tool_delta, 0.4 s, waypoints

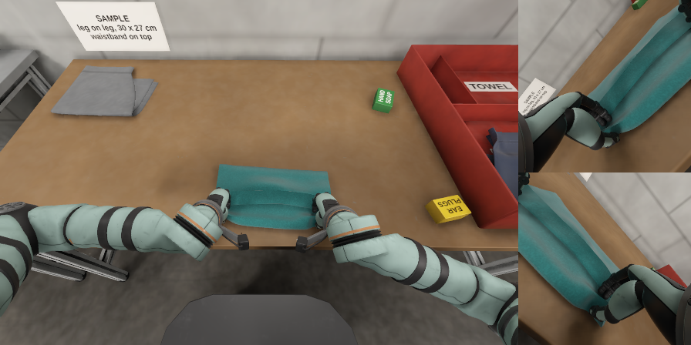R 140 525 219, 0 100 6, 4 -6 100, 22, tips 13 21 105, 17 56 106, 3 56 105. L -84 525 231, 0 100 7, -7 7 -100, 21, tips 13 -22 105, 18 -55 106, 4 -57 105. Base. Head 0 49. Camera 1343, 0 84 55, 100 0 0

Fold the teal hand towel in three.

R500505502500500500484t500508500i500490500m500491500 L500495502500500500484t500492500i500510499m500508500 B500500500 E501500
